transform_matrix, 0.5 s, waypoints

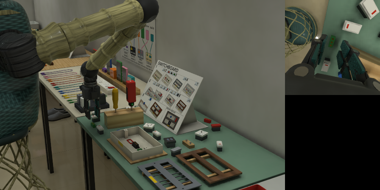R 526 103 70, 0 0 -100, 97 -22 0, 36. Base. Camera -431 -1472 789, 60 73 -32, 77 -64 -2
matrix: 0.223 0.975 0.002 0.526 0.975 -0.223 0.001 0.103 0.001 0.002 -1.000 0.070; gripper: 0.036
base: 0.000 0.000 0.000

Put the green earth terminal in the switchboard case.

matrix: 0.223 0.975 0.002 0.524 0.975 -0.223 0.001 0.102 0.001 0.001 -1.000 0.028
base: 0.000 0.000 -0.001
